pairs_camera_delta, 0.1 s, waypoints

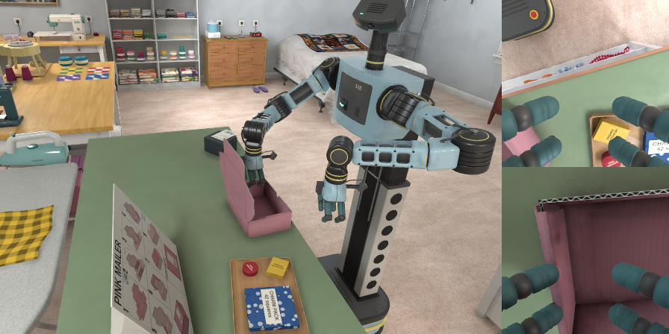R 4 66 1348, -4 87 49, 31 48 -82, 36, tips 19 -26 111, 19 27 111, -19 26 111, -19 -26 111. L 227 150 1047, -4 87 49, 0 49 -87, 37, tips 19 27 111, 19 -26 111, -19 -27 111, -19 26 111. Base. Camera 1655, 4 -87 -49

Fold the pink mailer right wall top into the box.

R: position x=+0 y=+12 z=+5 rotation rx=+0.2 ry=-3.1 rz=-1.8 grip=-1 thumb thumb_x=+0 thumb_y=+0 thumb_z=+0 index index_x=+0 index_y=+0 index_z=+0 middle middle_x=+0 middle_y=+0 middle_z=-1 ring ring_x=+0 ring_y=+0 ring_z=+0 | L: position x=+0 y=+0 z=+0 thumb thumb_x=+0 thumb_y=+0 thumb_z=+0 index index_x=+0 index_y=-1 index_z=+1 middle middle_x=+0 middle_y=-1 middle_z=+0 ring ring_x=+0 ring_y=+1 ring_z=+1 | base forward=+0 left=+0 turn_left=+0.0
